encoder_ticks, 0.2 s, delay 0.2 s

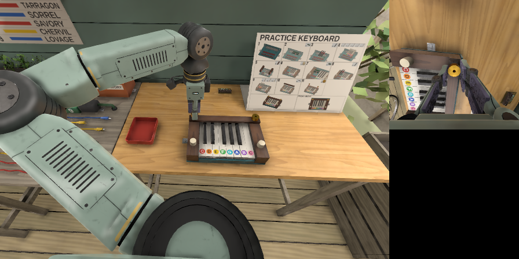R joints -65 110 79 117 67 90 -150, 635 20 88, 0 0 -100, 100 10 0, 25. Torso joints 572. Base. Camera 231 3 495, 62 3 -78, 4 -100 0
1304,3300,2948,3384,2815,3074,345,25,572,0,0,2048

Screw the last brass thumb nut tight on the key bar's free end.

1317,3237,2917,3387,2855,3128,813,0,572,0,0,2048
